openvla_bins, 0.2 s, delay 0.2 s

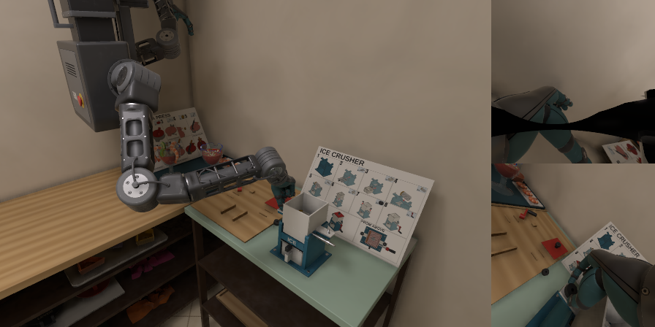R 125 138 965, 11 92 37, 46 -38 80, 9, tips 8 30 125, 21 64 125, 7 44 70, -10 41 62. L -339 -696 1516, 0 91 42, -77 27 -57, 96, tips 15 12 123, 21 -106 124, 4 -106 125, -13 -107 122. Base. Camera 1551, 0 -91 -42

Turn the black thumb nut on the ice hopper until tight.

128 128 128 128 128 128 29 126 116 130 126 140 130 128 128 128 128 128 128 128 128 128 128 128 128 255 128 128 128 128 128 128 128 128 128 128 128 128 128 128 128
